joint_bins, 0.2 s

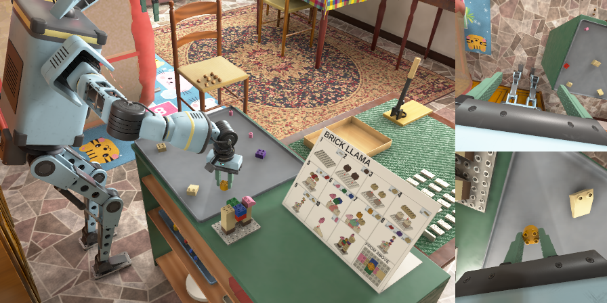R joints 60 93 -58 83 95 -68 132, 352 -665 48, 0 0 -100, -62 79 0, 30. L joints 133 10 -69 85 108 -115 82, 432 17 417, 0 0 -100, 0 -100 0, 110. Torso joints 433. Base. Camera -220 -1573 1036, 43 66 -62, 84 -54 0

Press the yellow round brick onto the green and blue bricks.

132 135 135 120 134 115 136 0 128 128 128 128 128 128 128 255 128 128 128 128
